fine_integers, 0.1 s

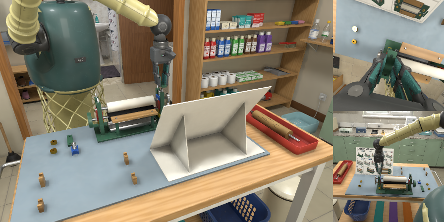R 711 162 1084, 1 0 -100, -29 -96 0, 21. Base. Camera 1475 -446 1439, -68 57 -46, 64 77 0
71085,16228,108399,31069,-4637,122,2135,0,0,0

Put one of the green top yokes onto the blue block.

71081,16071,108227,31030,-4631,98,1187,-3,0,-3
